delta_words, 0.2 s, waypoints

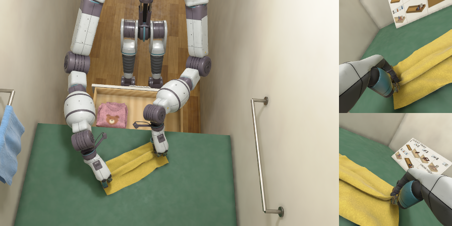R -140 1553 417, 9 98 -16, 50 -18 -84, 0, tips 22 49 154, 32 66 155, 6 63 153. L 106 1561 585, -5 100 8, -51 -10 85, 0, tips 23 -51 151, 30 -70 153, 6 -64 153. Base. Camera 2385, 10 88 46, 99 -11 0

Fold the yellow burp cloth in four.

R up 1 near 2 tipnear 1t502528489i497481492m501494497 L down 3 tipaway 0t501480491i499513495m501506497 B500500500
